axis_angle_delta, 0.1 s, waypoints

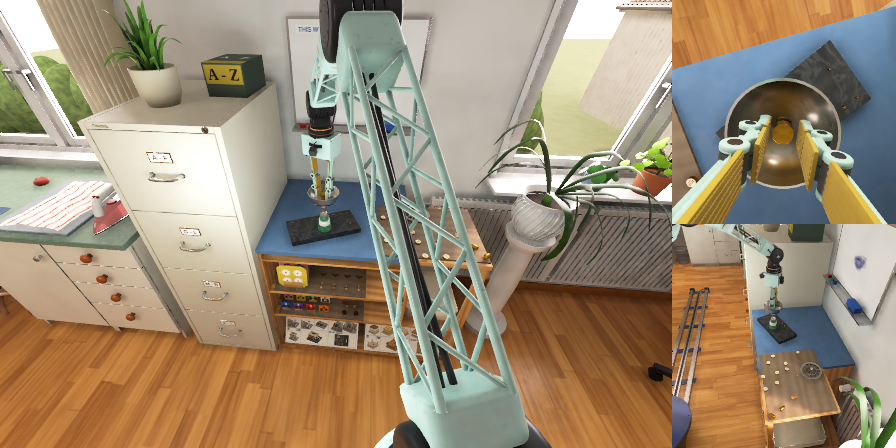R 906 -317 216, 0 0 -100, 88 48 0, 34. Base. Camera 53 164 817, 67 -42 -62, -54 -84 0

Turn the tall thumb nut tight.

position: 0.0 0.0 0.0; rotation: 0.01 0.01 1.00 29.8
base: 0.0 0.0 0.1
